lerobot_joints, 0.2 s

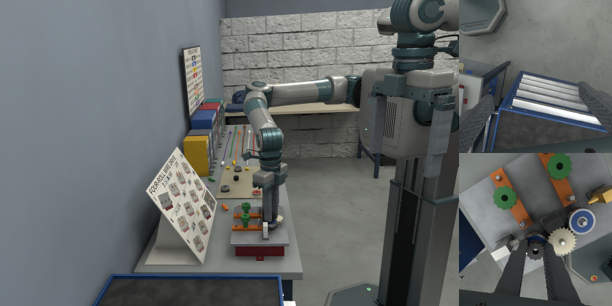R joints 93 5 -104 85 -86 77 138, 596 76 125, 0 0 -100, -86 -52 0, 25. L joints -16 128 22 96 126 -88 18, 510 492 449, 0 0 -100, 0 100 0, 128. Torso joints 811. Base. Camera 994 969 684, -27 -91 -33, -95 30 -5
{"right_j1.pos": 93.1, "right_j2.pos": 4.7, "right_j3.pos": -103.9, "right_j4.pos": 85.0, "right_j5.pos": -85.8, "right_j6.pos": 76.5, "right_j7.pos": 138.3, "right_grip.pos": 19, "left_j1.pos": -16.2, "left_j2.pos": 128.3, "left_j3.pos": 22.2, "left_j4.pos": 95.6, "left_j5.pos": 126.4, "left_j6.pos": -88.1, "left_j7.pos": 18.0, "left_grip.pos": 100, "t1.pos": 810.8, "forward.pos": 0.0, "left.pos": 0.0, "turn_left.pos": 0.0}

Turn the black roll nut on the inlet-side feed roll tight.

{"right_j1.pos": 93.1, "right_j2.pos": 4.8, "right_j3.pos": -103.9, "right_j4.pos": 85.1, "right_j5.pos": -85.8, "right_j6.pos": 76.6, "right_j7.pos": 138.3, "right_grip.pos": 0, "left_j1.pos": -16.2, "left_j2.pos": 128.3, "left_j3.pos": 22.2, "left_j4.pos": 95.6, "left_j5.pos": 126.4, "left_j6.pos": -88.1, "left_j7.pos": 18.0, "left_grip.pos": 100, "t1.pos": 810.8, "forward.pos": 0.1, "left.pos": 0.1, "turn_left.pos": 0.0}
